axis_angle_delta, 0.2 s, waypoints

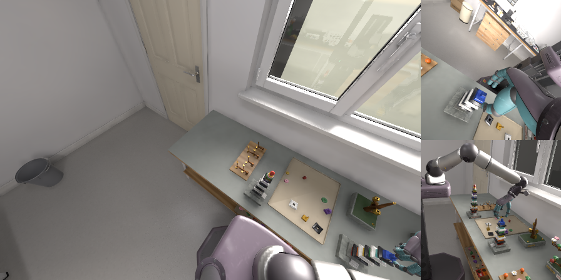R 407 -391 246, -2 -1 -100, -100 0 2, 47, tips 15 16 124, 24 78 125, 6 78 125, -10 40 66, -21 39 59. Base. Camera 1 196 932, 47 37 -80, 61 -79 0

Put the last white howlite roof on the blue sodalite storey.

position: 0.6 3.5 0.3; rotation: 0.01 0.01 1.00 9.0; gripper: 5.2; thumb: 0.0 -0.3 0.0; index: 0.0 0.2 0.0; middle: 0.0 0.2 0.0; ring: 0.0 0.0 -0.1; little: 0.0 0.0 0.0
base: 0.0 0.0 0.0
